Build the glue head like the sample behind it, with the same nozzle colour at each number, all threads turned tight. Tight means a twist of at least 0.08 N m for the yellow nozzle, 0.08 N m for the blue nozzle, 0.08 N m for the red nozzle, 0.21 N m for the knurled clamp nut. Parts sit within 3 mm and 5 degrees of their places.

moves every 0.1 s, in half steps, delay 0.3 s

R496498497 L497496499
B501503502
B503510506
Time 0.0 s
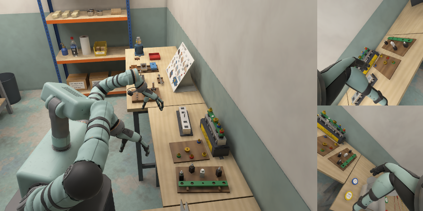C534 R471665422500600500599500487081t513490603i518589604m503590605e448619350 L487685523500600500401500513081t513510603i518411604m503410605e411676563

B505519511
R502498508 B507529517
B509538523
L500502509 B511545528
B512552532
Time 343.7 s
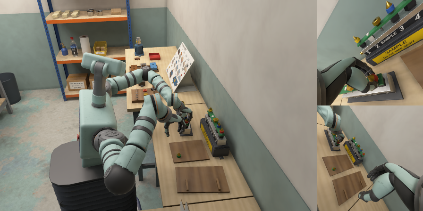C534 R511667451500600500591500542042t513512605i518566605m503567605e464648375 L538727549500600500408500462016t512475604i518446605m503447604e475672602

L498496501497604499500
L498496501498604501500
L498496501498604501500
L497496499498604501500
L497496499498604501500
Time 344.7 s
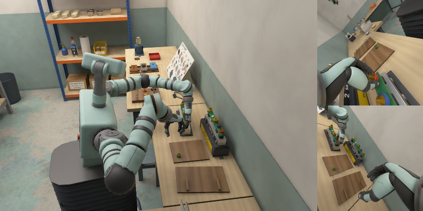C534 R511667451500600500591500542042t513512605i518566605m503567605e464648375 L538727549499600500500500600015t516474604i518445606m503449604e475686602

Lt492490497i500510497
hold
Lt494492498i500507498
L500496500502496499500t498497499i500502499m500501499
L500496500502490499500t500501500i499500500m500499500
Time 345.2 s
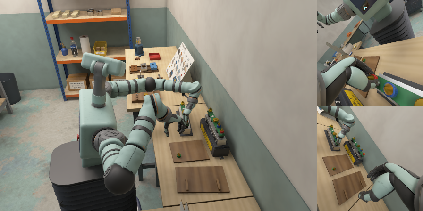C534 R511667451500600500591500542042t513512605i518566605m503567605e464648375 L538727549500600499546501589014t518474604i517447605m503448604e482685590

L498496501500474500500t500501500i499499500
L498498501500454500500t499502500i500498500m500498500
L496498502500446500500t499502500i500498500m500497500
L496498502500446500500t498505500i500495500m500495500e470498545
L498496501500446500500t497505500m500495501
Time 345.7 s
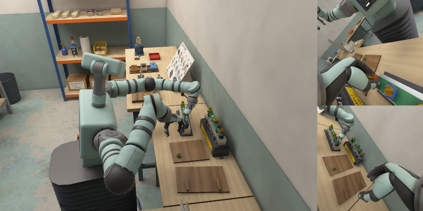C534 R511667451500600500591500542042t513512605i518566605m503567605e464648375 L538727549500600499537501593017t519476605i517446606m503447604e481686593

L496496502500446500500t496503500
L496498502500450500500m500498501
L496498502499458498500t498500500
L498496501497472499500t498500500
L498496501498484501500i501500500
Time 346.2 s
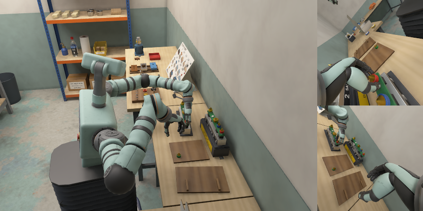C534 R511667451500600500591500542042t513512605i518566605m503567605e464648375 L538727549500600500486500599027t516481605i517440606m503442605e472685605

L498498501500494500500
hold
hold
Lt500496500i500504500m500503500
Lt500494500i500506500m500506500
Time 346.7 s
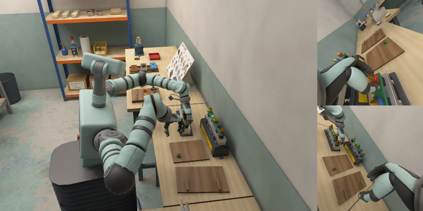C534 R511667451500600500591500542042t513512605i518566605m503567605e464648375 L538727549500600500463500593028t513481605i518440606m503441606e469684609

L498496501500502500500i500506500
Lt500495500i500506500m500506500
L497498499500502500500t500499500i500501500m500506500
L497498499500504500500m500506500
L496498502500512500500t501493498i499506498m501502499
L496498502500524500500t502483494i499513496m501504497
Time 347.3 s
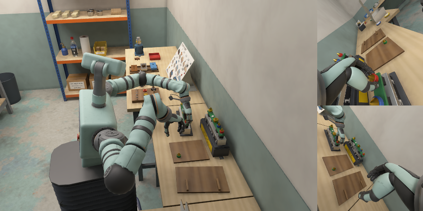C534 R511667451500600500591500542042t513512605i518566605m503567605e464648375 L538727549500600500464500593018t513476605i518445606m503447606e469684609

L496498502500540500500t502477492i499516495m501506496
L496496500500556500500t501480493i499515495
L496496500500564500500t501480493i499516494
L496496500500566500500t500478491i499519493m500506497
L493496499502566499500t498476490i500521492m500506497
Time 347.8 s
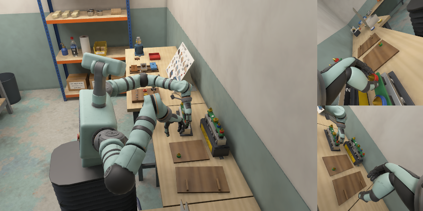C534 R511667451500600500591500542042t513512605i518566605m503567605e464648375 L538727549500600500482500598014t514474604i518446606m503449605e472686606

L493496499501562497500t495475489i500522491
L494494501499538498500
L494494501500514500500t492477490
hold
Lt490478490i502523490
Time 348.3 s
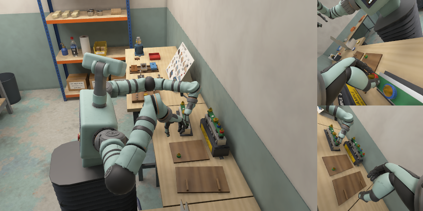C534 R511667451500600500591500542042t513512605i518566605m503567605e464648375 L538727549500600499540500592010t520472604i518446606m502452604e481685592

L496496500t489478490
hold
Lt487478490i501523491m502504498
hold
Lt491480492i501520493m502503498
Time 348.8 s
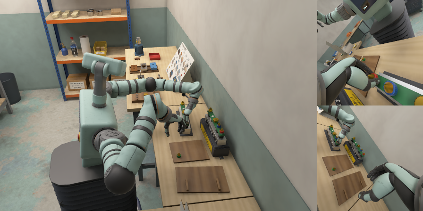C534 R511667451500600500591500542042t513512605i518566605m503567605e464648375 L538727549500600499545501589010t521472604i516446606m502453604e482685590

L494494501t494492498i500508498m500501499
Lt500501500i498500500m499500500
L491492500500500500500i497499500m499499500
L492488502t499502500i498498500m500498500
L491478500t499502500i499498500m500497500
L487464500502496499500t499504500i500496500m500494500
L485462500502476499500t495511500i501491499m500486499
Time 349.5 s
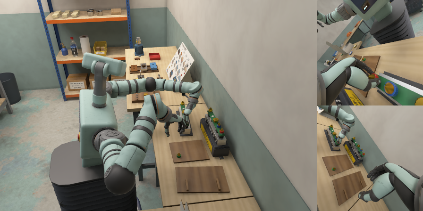C534 R511667451500600500591500542042t513512605i518566605m503567605e464648375 L538727549500600499545501589013t522474604i516444606m501452604e482685590

L483468501500450500500t494515500i501487499m501482500
L483472501498436501500t494518500i501484499m502481500
L480474500498432501500t496513500m502486501
L478474499498430501500t497508500i501494500
L478472499500430500500
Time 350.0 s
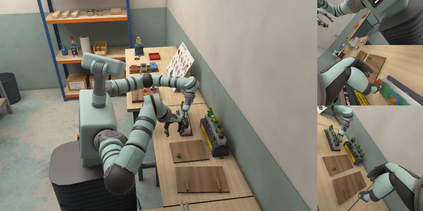C534 R511667450500600500591500542042t513512605i518566605m503567605e464648375 L535719549500600501521499598040t517486604i517433605m502435604e478682598

L477472498500432500500
L477474498497432499500
L477476498497432499500
L479476499498436501500e474450516
L482480499498446501500e484458508
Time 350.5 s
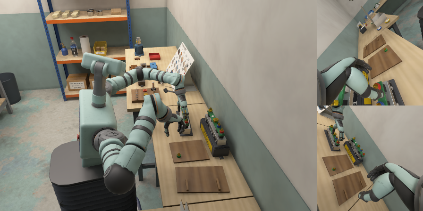C534 R511667451500600500591500542042t513512605i518566605m503567605e464648375 L530712548500600501456499590060t513497604i518424605m503424605e465677613

L486484498500460500500
L492490497500478500500
hold
hold
hold
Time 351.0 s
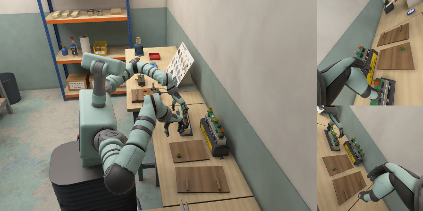C534 R511667451500600500591500542042t513512605i518566605m503567605e464648375 L525708548501600500419501558060t513497604i518424605m503424605e458666617

L496498502
hold
hold
hold
hold
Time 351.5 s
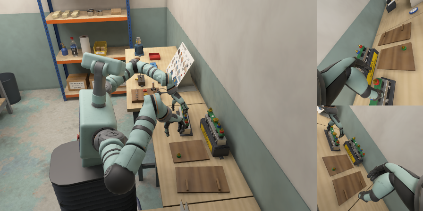C534 R511667451500600500591500542042t513512605i518566605m503567605e464648375 L525708548500600500418500557060t513497604i518424605m503424605e458666617

hold
hold
hold
hold
hold
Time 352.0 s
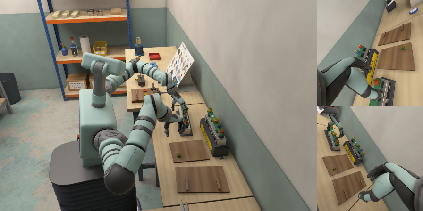C534 R511667451500600500591500542042t513512605i518566605m503567605e464648375 L525708548500600500418500557060t513497604i518424605m503424605e458666618

done
